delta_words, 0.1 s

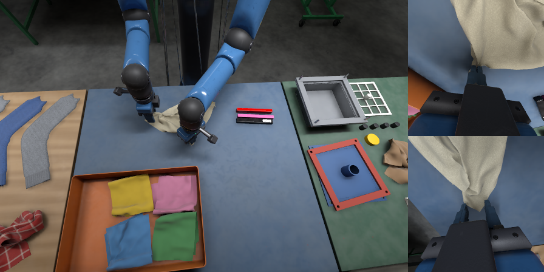R -175 661 366, 0 100 0, 2 0 -100, 39. L -11 683 270, 0 100 0, 72 0 70, 2. Base. Camera 704, 5 92 39, 100 -6 0

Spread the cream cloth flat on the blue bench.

R left 5 down 16 near 5 tipaway 0 close 3 L right 0 close 2 B500500500
